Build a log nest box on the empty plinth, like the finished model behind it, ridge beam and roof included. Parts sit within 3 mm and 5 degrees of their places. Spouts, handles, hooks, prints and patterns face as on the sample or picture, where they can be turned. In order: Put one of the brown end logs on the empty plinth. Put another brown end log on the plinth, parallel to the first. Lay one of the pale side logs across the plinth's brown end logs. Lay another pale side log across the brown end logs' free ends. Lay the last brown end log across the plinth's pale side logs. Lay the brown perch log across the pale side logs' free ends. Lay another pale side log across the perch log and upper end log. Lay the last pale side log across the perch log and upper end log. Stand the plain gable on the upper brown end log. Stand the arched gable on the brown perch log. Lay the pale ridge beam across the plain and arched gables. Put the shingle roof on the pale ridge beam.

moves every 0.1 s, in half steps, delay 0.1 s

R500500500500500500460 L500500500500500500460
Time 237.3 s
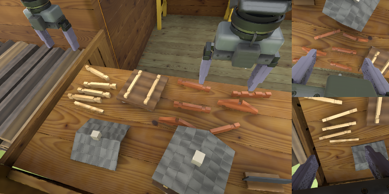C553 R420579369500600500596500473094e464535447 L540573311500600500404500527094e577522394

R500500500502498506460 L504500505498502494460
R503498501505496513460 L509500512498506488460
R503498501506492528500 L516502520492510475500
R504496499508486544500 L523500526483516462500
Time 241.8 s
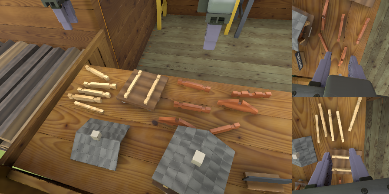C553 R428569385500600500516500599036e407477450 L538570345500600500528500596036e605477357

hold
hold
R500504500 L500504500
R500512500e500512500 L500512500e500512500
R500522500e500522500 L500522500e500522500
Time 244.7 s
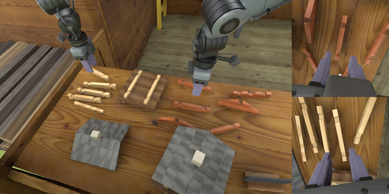C553 R428623385500600500516500599036e407530450 L538623345500600500528500596036e605531357

R500540500e500538500 L500540500e500540500
R500538500e500540500 L500538500e500540500
R500538500e500540500 L500538500e500538500
R500536500e498538501 L500538500e500536500
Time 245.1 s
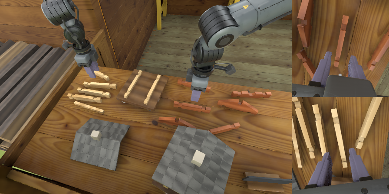C553 R428632385500600500516500599036e407539450 L538632345500600500528500596036e605539357

R500536500e498538501 L500536500e500538500
R500534500e498536501 L500532500e502538499
R500526500e498532501 L500526500e502532499
R500518500e498522501 L500518500e500522500
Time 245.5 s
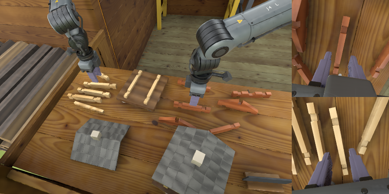C553 R428640385500600500516500599036e407547450 L538640345500600500528500596036e605547357

R499510498e500510500 L499510498
hold
R500502500 L500502500
hold
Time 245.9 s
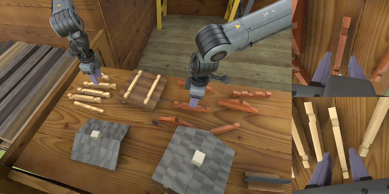C553 R427641385500600500516500599036e407548450 L537641345500600500528500596036e605549357

hold
hold
L500514500e495496498
L498528501e487496498
L498538501e486502499
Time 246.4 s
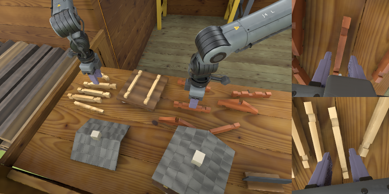C553 R427641385500600500516500599036e407548450 L537644345500600500528500596036e604548356

L498544501e488516502
L500538500
L500528500
L499514498
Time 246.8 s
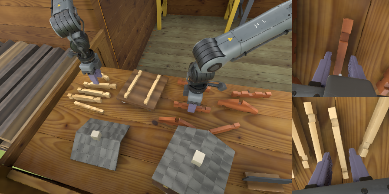C553 R427641385500600500516500599036e407548450 L537652345500600500528500596036e602552357

hold
hold
hold
L501500502499500498464
hold
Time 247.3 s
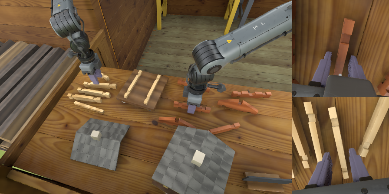C553 R428641385500600500516500599036e407548450 L537653345500600500528500596036e602552357

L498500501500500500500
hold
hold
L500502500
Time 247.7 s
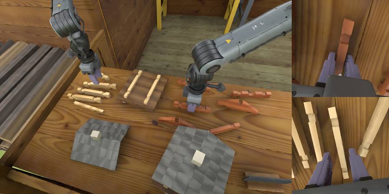C553 R427641385500600500516500599036e407548450 L537653345500600500528500596013e602552357

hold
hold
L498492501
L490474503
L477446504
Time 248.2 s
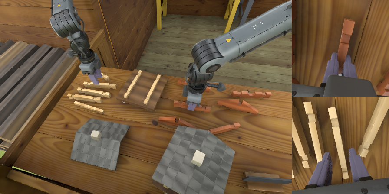C553 R428641385500600500516500599036e407548450 L536650345500600500528500596012e602551357

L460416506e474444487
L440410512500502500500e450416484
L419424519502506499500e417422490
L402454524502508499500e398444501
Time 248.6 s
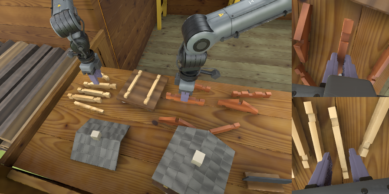C553 R428641385500600500516500599036e407548450 L523632348500600500530500595003e591536354

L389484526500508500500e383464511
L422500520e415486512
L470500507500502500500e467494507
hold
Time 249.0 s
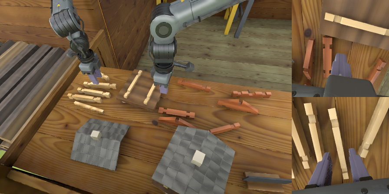C553 R427641385500600500516500599036e407548450 L507630352501600500534500594000e573531356

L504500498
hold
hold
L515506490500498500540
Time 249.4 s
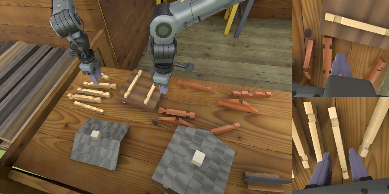C553 R427641385500600500516500599036e407548450 L507630352500600500534500594000e574531356

L534514479500498500540
L560526463500494500540
L578534451500488500540
L582538446500486500536
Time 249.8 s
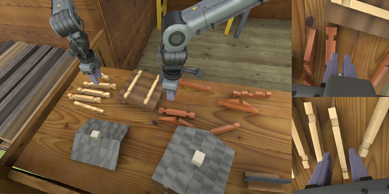C553 R427641385500600500516500599036e407548450 L519636344500600500529500596027e584534355

L573536451498488501500e557512496
L552530467e538508498
L531522481500498500500e521508500
L513512491e507504501
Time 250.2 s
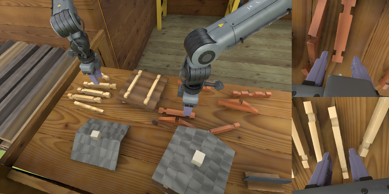C553 R428641385500600500516500599036e407548450 L531642336500600500524500597049e593536354

hold
hold
hold
L498512501
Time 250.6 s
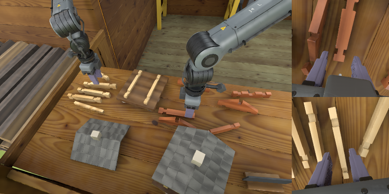C553 R427641385500600500516500599036e407548450 L532643336500600500523500597049e593536354

L498526501
L501538502
L500542500
L500536500
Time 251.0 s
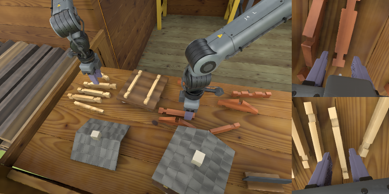C553 R428641385500600500516500599036e407548450 L532650336500600500523500597049e591541355

L500526500
L500514500
hold
hold
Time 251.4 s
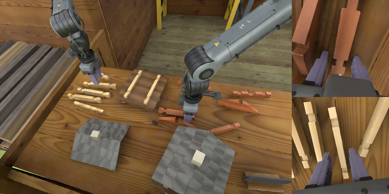C553 R427641385500600500516500599036e407548450 L532654336500600500524500597049e590543355

L500498500500500500460
L500498500500500500460
L500500500500500500460
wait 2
L500500500500500500460
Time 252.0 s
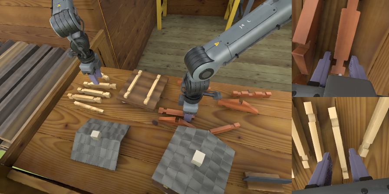C553 R427641385500600500516500599036e407548450 L532654336500600500524500597027e590543355

hold
hold
R504498498 L500496500
R518492495e502490492 L502482504
R536482492498496501500e503478485 L503466510500498500500
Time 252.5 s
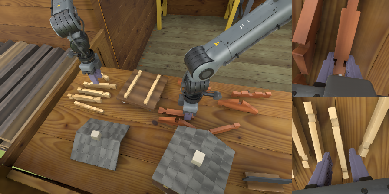C553 R428641385500600500516500599036e407547450 L532653336500600500524500597026e591542355

R565466481492490502500e506466474 L504444523509490500500
R590454476487482500500e508466473 L504428537519482497500
R601450472481472499500e508472477 L507434537532470496500
R603448471477464499500e508484482 L503446539542460498500
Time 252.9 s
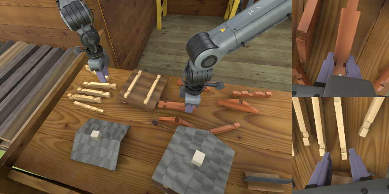C553 R444633380500600492506508600036e408540444 L533640342501600509514491599026e595537354

R606446469474460498500e510490481 L501452540546456500500e513496500
R608446468473460497500e512490480 L499454539545454503500e522490499
R608448468474462494500 L498454538545454507500e540500503
R609446470475462491500 L498452538545456512500e559516509
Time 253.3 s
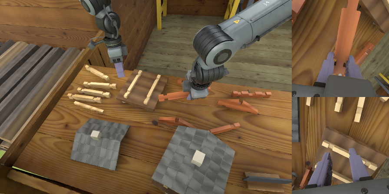C553 R468621374506596473477528593036e411538440 L533629351491591541481458589026e600536354

R610446472476462490500e516508480 L498452538543456515500e574524510
R611446474477462487500e518510479 L495452537540456519500e588530520
R613446473477462487500 L493450538538456523500e601542531
R609446475479464486500 L494448535534460525500e601544538
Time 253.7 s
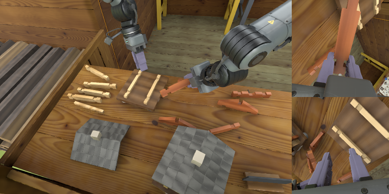C553 R493609367524589460455546576036e416539434 L532619359463572559462430561026e619543359

R604450477484472488500 L499454528523474517500
R593462479491482491500 L502468520511488508500
R566480482495492496500 L499484510502496504500
R540498490499498498500 L499496503501498502500
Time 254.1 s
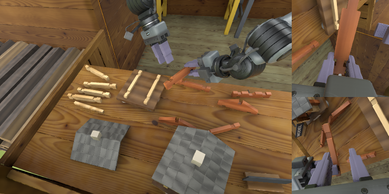C553 R515599362538582457445557561036e423539425 L532610365446558561461419543026e630546363

R519504497
hold
hold
R505514493
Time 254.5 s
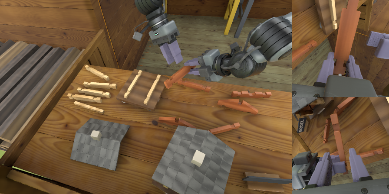C553 R518599361538582457445557561036e425539424 L531610365445558561461418543026e630546364

R513528486
R519536481500498500500 L500500500
R518540479
R517536481
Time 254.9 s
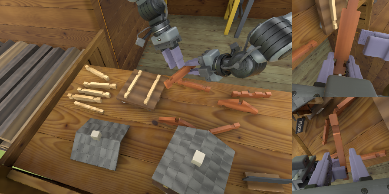C553 R521606358538582458445557561036e429544421 L531610365445558561461418543026e630546363

R513528486
R508514493
hold
hold
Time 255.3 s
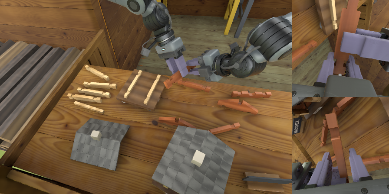C553 R524611356539582458445557561036e432546420 L531610365446558561461418543026e630546363

R500500500500500500464
R500500500
hold
hold
hold
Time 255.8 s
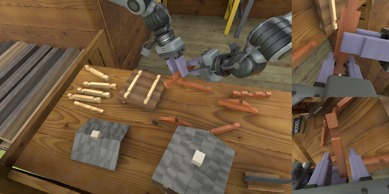C553 R524611356539582458445557561026e431546420 L531610365445558561461418543026e630546363

hold
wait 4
L500500500500500500517
hold
hold
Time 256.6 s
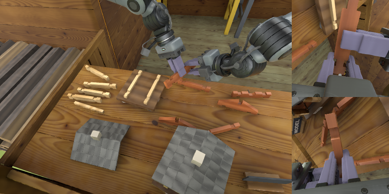C553 R524611356539582458445557561013e431546420 L531610365445558561461418543026e631546364

hold
hold
hold
L504496495
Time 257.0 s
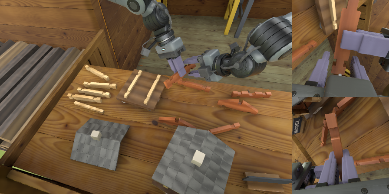C553 R524611356539582458445557561013e431546420 L531610365445558561461418543043e630546364

L511488487
L522476474
L532464462
L533466464
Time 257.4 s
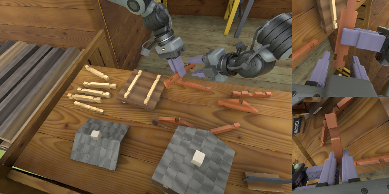C553 R524611356539582458445557561013e431546420 L536605360445558561461418543043e632543364

L524476473
L513486486
hold
hold
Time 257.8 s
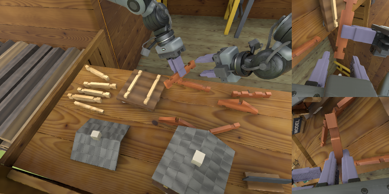C553 R524611356539582458445557561013e431546420 L540601356445558561461418543043e632540363

hold
L501516511496506497492
L504532520493512495500
L506546528482526487500
L510552531472542481500e445470475
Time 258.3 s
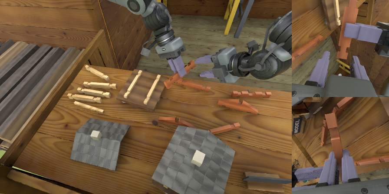C553 R524611356539582458445557561013e432546420 L540606359452562562462422549035e629540362

L510552526467548482500e437458473
L512550523464548483500e443458479
L513550525460548485500e448462480
L515554528459550488500e454476486
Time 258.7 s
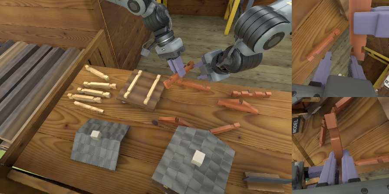C553 R524612357538583459442555560014e432546420 L542616364481582554476443579035e616531357

L512558530460552490500e453490489
Re495496503 L504556528460550497500
L504546520458548502500e474498494
L504544516460548506500e479510495
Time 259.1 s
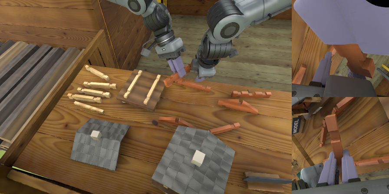C553 R524610356538582458444557560013e432545420 L544628369502596529508471595035e608529355

L504552525463548507500e483530498
L503556535466544509500
L503552535478528505500
L504540528491512500500
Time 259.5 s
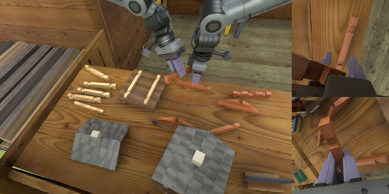C553 R523613357537583459441555559019e432545420 L544637373499600502540498592035e607534355

R505482488500506491500 L501526518
hold
hold
hold
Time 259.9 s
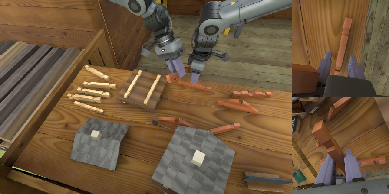C553 R523613357536584460441554559021e432545419 L544640375498600500542501591035e607536355

R508484489
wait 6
R505484488
R492490489500512491500
R475500488502518495500
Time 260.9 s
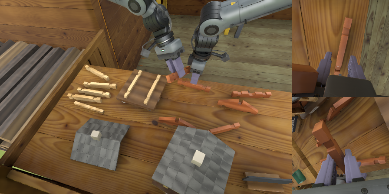C553 R522613357536584460442554561020e431545420 L545640375498600500542501591035e607536355

R458510491508530498500
R444520494514544504500
R441524496518552508500
R437532502524554510500
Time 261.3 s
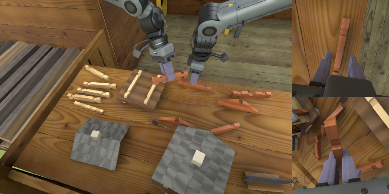C553 R510617356521589461459545580013e432545420 L544642376499600500542500591035e606536355

R440530503525552509500
R441528505526552506500e523480480
R442528507528552505500e522460479
R442526507527550503500e521452480
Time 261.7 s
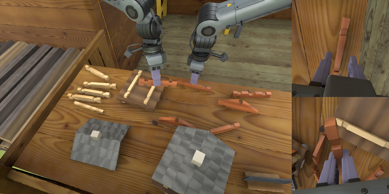C553 R497624357503597475494525597013e437541416 L545641376500600500543500590035e605536355

R445526507525548500500e518466483
R445528507526548497500e511486492
R447528506525544496500e507494496
R448528505520538496500e502504499
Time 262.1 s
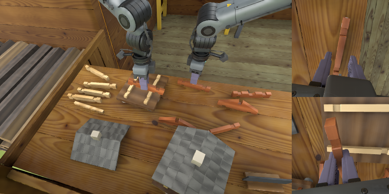C553 R485630359499600494530506595013e439536413 L545641376500600500543500591035e605536355

R459524504511524496500
R471518502504510498500
R486508499
R497502499
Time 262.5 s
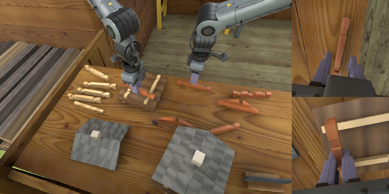C553 R478634359500600500541500591013e438538414 L544641376500600500543500591035e605536355

hold
hold
R500498500492500481500
R498498501485498465500
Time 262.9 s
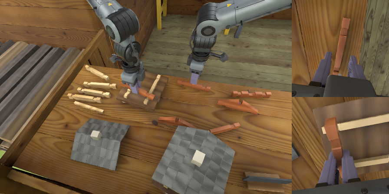C553 R479634359506600497540500591013e434539417 L545641376500600500542500591035e605536355

R491500505485498465500
R495502503488500470500
R500504500493500483500
hold
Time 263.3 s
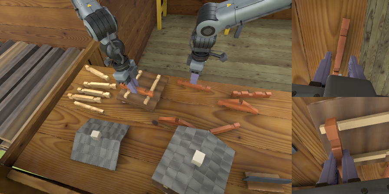C553 R477634359526596489540500592013e423543427 L544642376500600500543500591035e605536355

hold
hold
R497514499 L500514500
R499528498499500498500 L500528500
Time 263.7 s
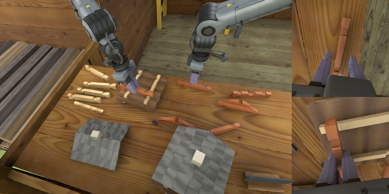C553 R477636359526596489540500592013e423544427 L544643376500600500542500591035e605537355

R500532500 L500538500
R500528500 L500542500500498500500
R500522500 L499536498
R500516500 L502526499
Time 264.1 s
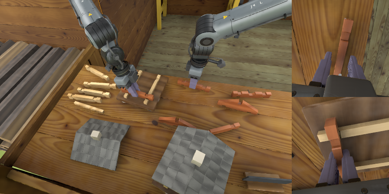C553 R477642359527596488540500592013e424548427 L544651376500600500542500591035e604543355

R500508500 L502514499
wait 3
R500500500500500500523 L500500500500500500464
hold
hold
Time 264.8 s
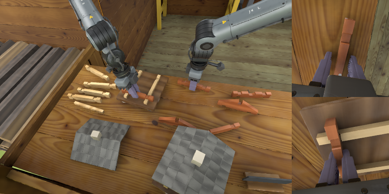C553 R477643359527596488540500592013e424548427 L545653376500600500542500591035e604544355

hold
hold
hold
hold
